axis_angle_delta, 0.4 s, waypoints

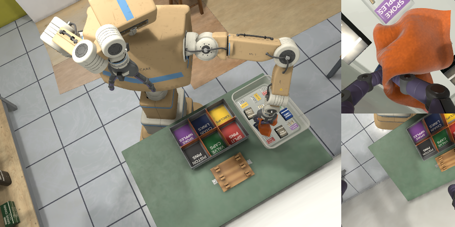R 253 45 618, 9 0 -100, 0 100 0, 126, tips 0 -74 146, 0 74 147. L 143 575 44, 0 0 -100, 19 98 0, 2, tips 0 -2 144, 0 -21 145. Base. Camera 658 331 1440, -36 -16 -92, -10 99 -13

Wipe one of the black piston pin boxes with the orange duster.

right position: 0.0 0.0 0.0
left position: 1.0 -2.2 -0.1; rotation: -0.49 -0.09 0.87 0.1; gripper: 0.0; thumb: 0.0 -1.1 -0.6; index: 0.0 1.8 -0.6
base: 0.0 0.0 0.0
